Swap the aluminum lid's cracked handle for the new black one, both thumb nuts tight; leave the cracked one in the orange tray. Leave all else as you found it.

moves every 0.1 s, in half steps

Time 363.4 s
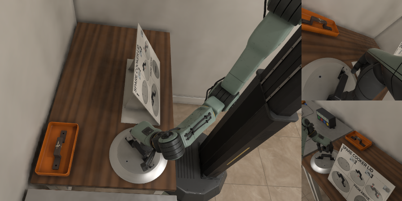C556 R521723343508599507436499577040t519515648i519597650m508552590r487548580e598678379

Rt500489500i500511500
Rt500489500i500511500
hold
hold
R500524500
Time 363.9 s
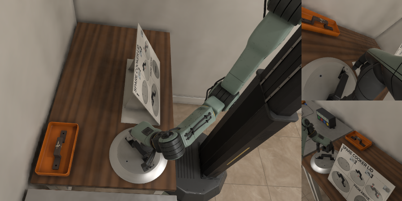C556 R520723343508599507435500576061t520502649i519612650m508552590r487548580e598678379

R500548500500498500500
R499550502
R500538500
R500520500
R502506501
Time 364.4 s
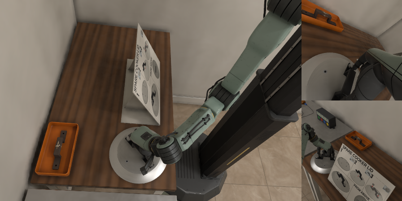C556 R521733343508599507435500576062t520501649i519612650m508552590r487548580e599679380

R500500500
hold
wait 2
Rt500504500i500498500
Rt500506500i500497500
Ri500497500
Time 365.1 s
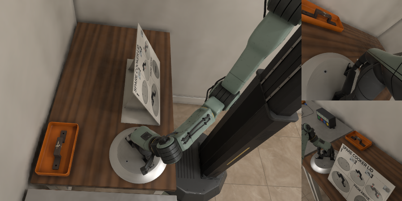C556 R521733343508599507435500576057t520505649i519610650m508552590r487548580e599679380

Rt500505500i500497500
Rt500505500i500497500
Rt500501500i500497500
Ri500497500
Rt500499500i500497500
Ri500496500
hold
Ri500501500
Rt500518500i501485500m500500498r500500498
Rt502536496i503468496m500499496r500500496
Rt503549491i505454490
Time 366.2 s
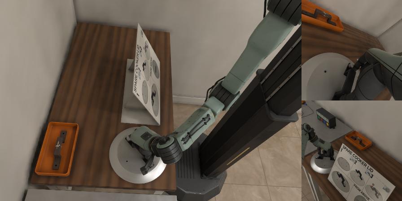C556 R521733343508599507435500576049t520509649i520602650m508552588r487549578e599679380

R500492500m500500496r500500496
R500476500t503548490i505454489m500500496r500500497
R500456500m500500496r500500497
R500438500t503548489i506454489m500500496r500501497
R500426500
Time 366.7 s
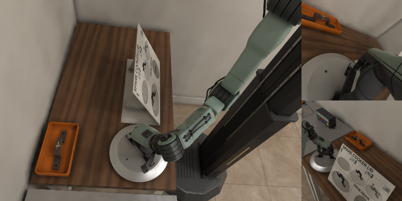C556 R521726343508599507435500576047t520510649i518601650m508552582r487549572e599679380

R500432500m500500496r500501497
R500456500
R500480500m500501497r500501497
hold
hold
